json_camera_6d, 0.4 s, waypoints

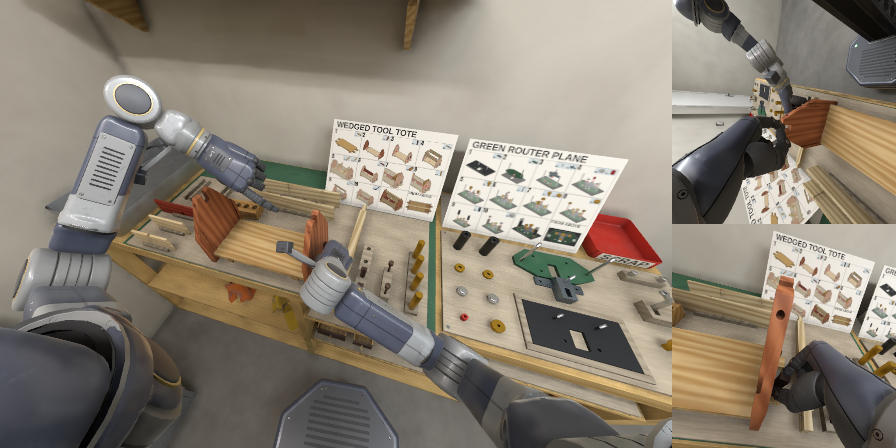R -39 106 615, -32 42 85, 50 -69 53, 0, tips 18 35 125, 18 55 126, 7 45 63, -10 43 56, -22 41 51. L -177 -79 514, 26 17 95, -78 -54 31, 0, tips 33 -78 94, 29 -110 122, 5 -40 64, -9 -37 59, -22 -37 55. Base. Head 9 49. Camera 624, 0 -66 -75
{"right": {"position": [-0.039, 0.106, 0.615], "rotation": [-0.810, -0.587, -0.008, 0.495, -0.690, 0.528], "gripper": 0.000, "thumb": [0.018, 0.035, 0.125], "index": [0.018, 0.055, 0.126], "middle": [0.007, 0.045, 0.063], "ring": [-0.010, 0.043, 0.056], "little": [-0.022, 0.041, 0.051]}, "left": {"position": [-0.177, -0.079, 0.514], "rotation": [-0.567, 0.824, 0.013, -0.781, -0.542, 0.309], "gripper": 0.000, "thumb": [0.033, -0.078, 0.094], "index": [0.029, -0.110, 0.122], "middle": [0.005, -0.040, 0.064], "ring": [-0.009, -0.037, 0.059], "little": [-0.022, -0.037, 0.055]}, "base": [0.000, 0.000, 0.000], "head": [0.151, 0.850]}

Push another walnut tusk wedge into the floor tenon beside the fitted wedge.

{"right": {"position": [-0.029, 0.112, 0.607], "rotation": [-0.863, -0.503, -0.041, 0.462, -0.820, 0.338], "gripper": 0.000, "thumb": [0.020, 0.053, 0.119], "index": [0.019, 0.038, 0.120], "middle": [0.007, 0.045, 0.064], "ring": [-0.010, 0.043, 0.056], "little": [-0.021, 0.041, 0.051]}, "left": {"position": [-0.177, -0.079, 0.513], "rotation": [-0.562, 0.827, 0.010, -0.784, -0.537, 0.312], "gripper": 0.000, "thumb": [0.033, -0.078, 0.094], "index": [0.029, -0.110, 0.121], "middle": [0.005, -0.040, 0.064], "ring": [-0.009, -0.037, 0.058], "little": [-0.021, -0.037, 0.055]}, "base": [0.000, 0.000, 0.000], "head": [0.152, 0.850]}
